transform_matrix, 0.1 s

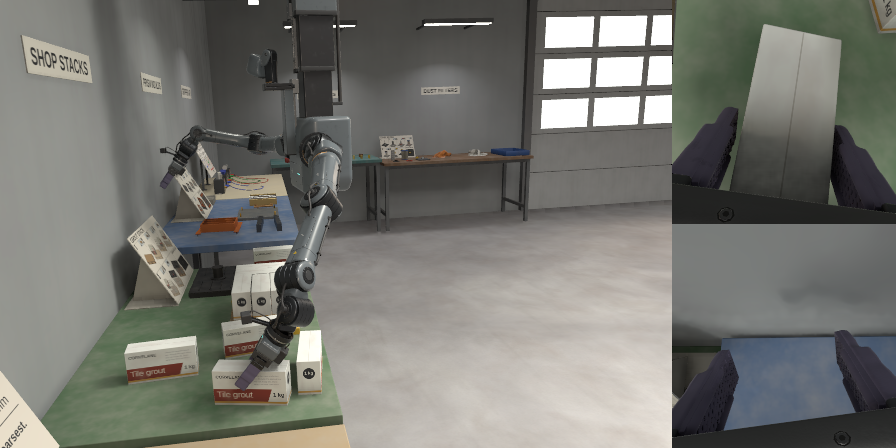R 600 -611 367, 62 1 -79, 2 -100 0, 80. L 391 765 65, 58 -22 -78, -35 -94 0, 73. Base. Camera 475 1922 688, -26 -94 -22, -96 28 -4
right matrix: 0.787 0.017 0.616 0.600 0.016 -1.000 0.007 -0.611 0.616 0.005 -0.787 0.367; gripper: 0.080
left matrix: 0.735 -0.350 0.581 0.391 -0.272 -0.937 -0.221 0.765 0.622 0.004 -0.783 0.065; gripper: 0.073
base: 0.000 0.000 0.000

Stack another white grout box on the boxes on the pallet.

right matrix: 0.787 0.017 0.616 0.600 0.016 -1.000 0.007 -0.611 0.616 0.004 -0.787 0.366
left matrix: 0.735 -0.350 0.581 0.392 -0.272 -0.937 -0.220 0.764 0.621 0.004 -0.784 0.063; gripper: 0.049
